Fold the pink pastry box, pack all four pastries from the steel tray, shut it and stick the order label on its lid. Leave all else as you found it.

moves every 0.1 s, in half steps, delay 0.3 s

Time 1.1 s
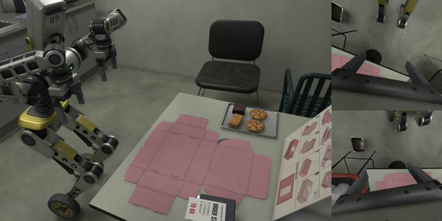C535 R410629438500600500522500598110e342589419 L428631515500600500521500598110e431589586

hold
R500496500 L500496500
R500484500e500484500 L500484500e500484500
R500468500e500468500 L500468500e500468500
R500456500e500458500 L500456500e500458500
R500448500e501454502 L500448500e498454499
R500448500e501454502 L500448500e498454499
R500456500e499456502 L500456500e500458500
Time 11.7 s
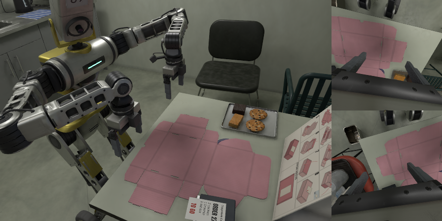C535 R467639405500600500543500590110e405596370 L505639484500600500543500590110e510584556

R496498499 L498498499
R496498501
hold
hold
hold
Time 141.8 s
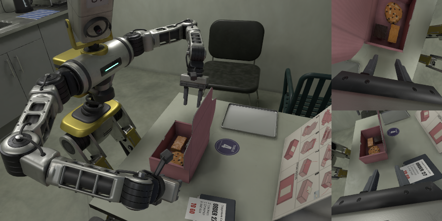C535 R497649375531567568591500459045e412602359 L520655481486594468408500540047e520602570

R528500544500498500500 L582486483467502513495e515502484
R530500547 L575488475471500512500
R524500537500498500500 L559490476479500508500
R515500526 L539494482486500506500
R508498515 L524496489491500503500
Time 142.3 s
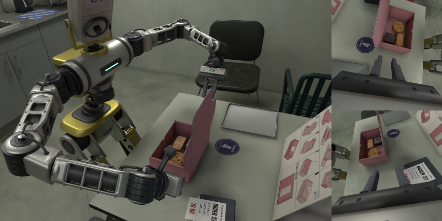C535 R500649380530567568591500459045e414602359 L539651485474577441408500540026e514604578

R504498507
L502500499498500499497
L500500500500500500497
hold
hold
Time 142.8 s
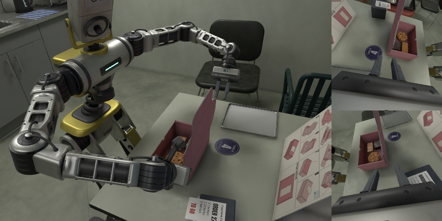C535 R504649386530567568592500460045e417602360 L549649481470567432408500540026e518605572

hold
R516496536 L501500496
R532490574500502500495 L504500495500502500500
R541490598
R541496600500502500488e542486513
R538500595
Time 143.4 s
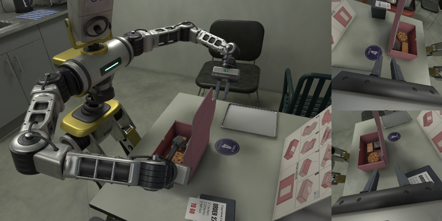C535 R505649388530567568592500460045e418602360 L549649481470567432408500540023e518605572

R533500583500500500500
R520500550
R507500517
hold
R500500500500500500472
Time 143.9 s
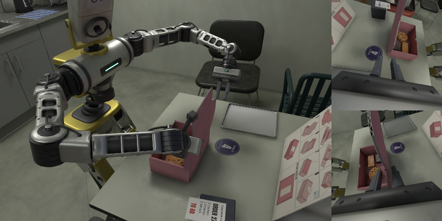C535 R515648414530567568591500459028e429599363 L550649480470567432409500541023e519606571

hold
hold
hold
L500500492
L504500459
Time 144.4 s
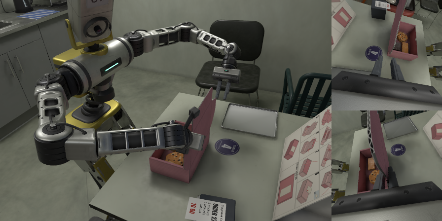C535 R516647416530567568591500459003e430599364 L550649480470567432409500541023e519606571

L503500430500500500517
L483494440
R499500498 L459490469500500500531
L451492483
L451496477e495492509
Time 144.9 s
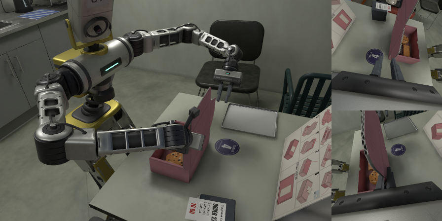C535 R516647416530567568591500459003e430599364 L550649472469567432409500541024e522606566

L452498465e504490495
L456498453
L466500446
R503500505 L477500445498500499493
L485500454
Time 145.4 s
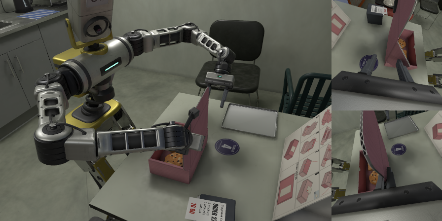C535 R516647415529567568592501460003e430599364 L540648466469567433409500541055e522605566

L492498464500498500476
L496500480
L498500491
L499500498
hold
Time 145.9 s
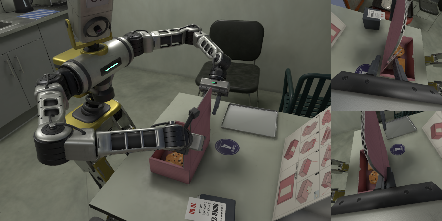C535 R516647415531567567591500458003e430599364 L533647453469567433409500542030e526605558

L500500500498500499470
hold
hold
hold
R498500501500498500527
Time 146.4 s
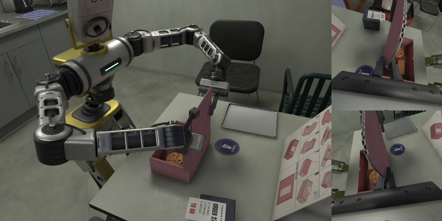C535 R516647416531567567591500458003e430599364 L532647452469567432409500541008e526605557

R497500497
R498500493
hold
hold
hold
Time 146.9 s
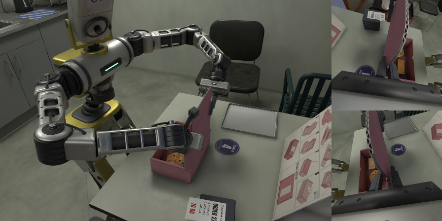C535 R516648416530567568591500459030e430599364 L532647452469567432409500541007e526605557

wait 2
R481500459500502500504
R462500418
R455500399502500501496
R459500406500498500492
R471500422e473498494
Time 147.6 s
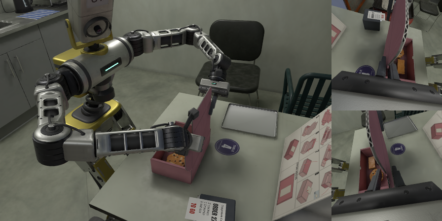C535 R515647412530567567591500459034e428600363 L533647452469567432409500541007e526605557

R487500440500500500500
R520500462
R546502485
R546502514
R529500534500500500514
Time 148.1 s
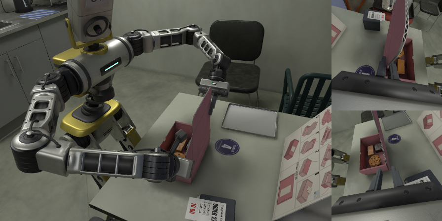C535 R506647390531567568591500459026e418601360 L532647452469567432409500541007e526605557

R504498541
R483500541500500500529
R478500544
R485500550
R497500558
